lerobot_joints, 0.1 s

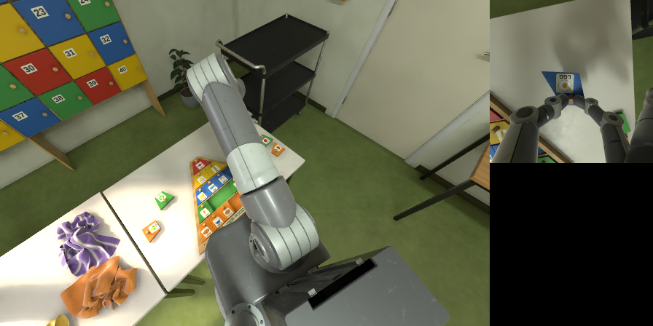R joints -3 62 -27 82 29 46 33, 702 -160 92, 11 0 -99, 6 -100 1, 6, tips 0 -17 175, 30 126 156, 0 13 178, -30 126 155. Torso joints 843. Base. Camera 1 126 947, 47 -24 -85, -45 -89 0
{"j1.pos": -3.0, "j2.pos": 62.4, "j3.pos": -26.9, "j4.pos": 81.8, "j5.pos": 29.3, "j6.pos": 45.5, "j7.pos": 33.4, "grip.pos": 4, "thumb_x.pos": 0.0, "thumb_y.pos": -16.9, "thumb_z.pos": 175.0, "index_x.pos": 30.3, "index_y.pos": 126.1, "index_z.pos": 155.6, "middle_x.pos": 0.0, "middle_y.pos": 12.8, "middle_z.pos": 177.7, "ring_x.pos": -30.3, "ring_y.pos": 126.1, "ring_z.pos": 155.3, "t1.pos": 842.6, "forward.pos": 0.0, "left.pos": 0.0, "turn_left.pos": 0.0}

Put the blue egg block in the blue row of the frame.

{"j1.pos": 1.7, "j2.pos": 58.4, "j3.pos": -19.0, "j4.pos": 86.5, "j5.pos": 23.6, "j6.pos": 42.6, "j7.pos": 11.9, "grip.pos": 0, "thumb_x.pos": 0.0, "thumb_y.pos": 2.8, "thumb_z.pos": 165.8, "index_x.pos": 30.3, "index_y.pos": 126.6, "index_z.pos": 155.7, "middle_x.pos": 0.0, "middle_y.pos": -17.9, "middle_z.pos": 161.0, "ring_x.pos": -30.3, "ring_y.pos": 126.2, "ring_z.pos": 155.2, "t1.pos": 842.6, "forward.pos": -0.1, "left.pos": 0.0, "turn_left.pos": 0.0}
